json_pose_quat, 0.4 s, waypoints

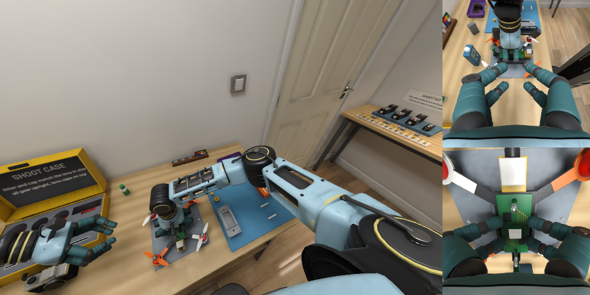R 409 30 828, 0 0 -100, 3 100 0, 31, tips 19 -25 109, 19 22 109, -19 22 109, -19 -25 110. L 394 193 989, -2 -79 -62, -100 2 0, 26, tips 19 21 131, 19 -21 131, -19 -21 131, -19 21 131. Base. Camera 129 -34 1455, 67 -32 -67, -42 -91 0
{"right": {"position": [0.409, 0.030, 0.828], "rotation": [0.001, 0.014, 1.000, 0.002], "gripper": 0.031, "thumb": [0.019, -0.025, 0.109], "index": [0.019, 0.022, 0.109], "middle": [-0.019, 0.022, 0.109], "ring": [-0.019, -0.025, 0.110]}, "left": {"position": [0.394, 0.193, 0.989], "rotation": [0.312, 0.630, -0.642, 0.306], "gripper": 0.026, "thumb": [0.019, 0.021, 0.131], "index": [0.019, -0.021, 0.131], "middle": [-0.019, -0.021, 0.131], "ring": [-0.019, 0.021, 0.131]}, "base": [0.000, 0.000, 0.000]}

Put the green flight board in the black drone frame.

{"right": {"position": [0.409, 0.030, 0.827], "gripper": 0.043, "thumb": [0.019, -0.031, 0.115], "index": [0.019, 0.030, 0.113], "middle": [-0.019, 0.030, 0.113], "ring": [-0.019, -0.031, 0.115]}, "left": {"rotation": [0.311, 0.630, -0.643, 0.306], "gripper": 0.025, "middle": [-0.019, -0.022, 0.131], "ring": [-0.019, 0.022, 0.131]}}
